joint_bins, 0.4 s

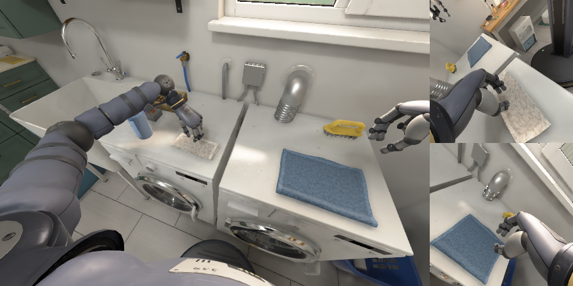R joints 103 82 -73 129 -97 86 -134, 428 -323 269, -1 0 -100, 100 1 -1, 24, tips 15 27 125, 24 66 125, 6 66 125, -10 40 66, -22 39 60. L joints 67 44 -66 80 111 -87 -79, 521 198 69, -1 -3 -100, 36 93 -3, 24, tips 15 -27 124, 23 -66 125, 6 -66 125, -10 -40 66, -21 -39 59. Torso joints 678. Base. Head 12 50. Camera 125 15 535, 63 13 -77, 21 -98 0

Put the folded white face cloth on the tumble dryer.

128 131 129 127 129 127 123 65 128 128 128 128 128 128 128 128 128 128 128 128 128 128 128 128 126 127 126 128 126 125 63 128 128 128 128 128 128 128 128 128 128 128 128 128 128 128 128 128 128 128 128 128
